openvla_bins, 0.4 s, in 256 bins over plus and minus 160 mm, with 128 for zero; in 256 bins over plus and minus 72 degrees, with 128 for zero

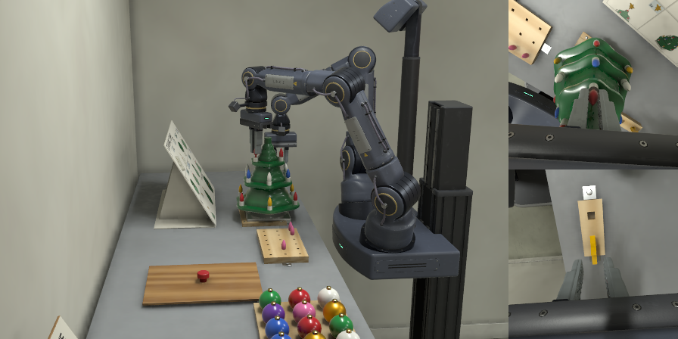R 93 -13 2247, 0 97 26, -100 3 -9, 26. L 5 -63 1965, 0 97 25, -58 -21 79, 12. Base. Camera 1524, 0 -97 -26

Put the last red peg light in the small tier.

128 128 128 128 128 128 60 128 131 129 128 128 128 18 128 128 128
